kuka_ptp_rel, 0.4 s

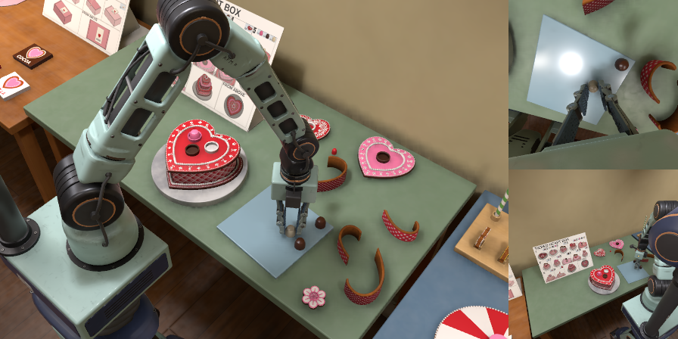R joints 28 32 -2 123 3 26 -67, 377 -197 40, 0 1 -100, 56 -83 -1, 25. Torso joints 417. Base. Camera -253 -627 1074, 51 44 -74, 65 -76 -1

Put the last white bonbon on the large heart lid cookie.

PTP_REL {A1 -3.62, A2 -4.15, A3 -0.54, A4 0.52, A5 -0.16, A6 3.61, A7 3.81}
GRIP(24.1)
